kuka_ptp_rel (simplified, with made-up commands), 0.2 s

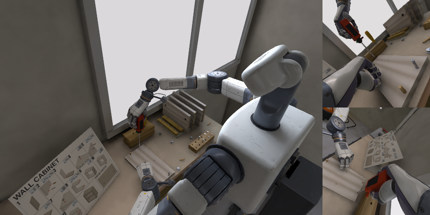R joints 76 17 -85 65 107 -58 -52, 600 32 217, -1 2 -100, -1 100 2, 36, tips 12 23 124, 21 73 125, 4 75 125, -12 69 121, -28 71 109. L joints 15 48 -68 108 -36 -29 82, 442 114 33, 37 -22 -90, -78 45 -43, 2, tips 16 -39 123, 24 -56 125, 6 -56 125, -10 -41 66, -21 -39 59. Torso joints 919. Base. Camera -71 545 1031, 54 -55 -64, -69 -73 4

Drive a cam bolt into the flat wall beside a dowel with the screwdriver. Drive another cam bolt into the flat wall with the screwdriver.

R: PTP_REL {A1 -0.56, A2 -0.87, A3 0.16, A4 -1.22, A5 -0.21, A6 0.43, A7 -0.50}
R: GRIP(21.4)
L: PTP_REL {A1 -0.05, A2 0.05, A3 0.08, A4 -0.08, A5 -0.08, A6 0.16, A7 0.13}
L: GRIP(20.6)
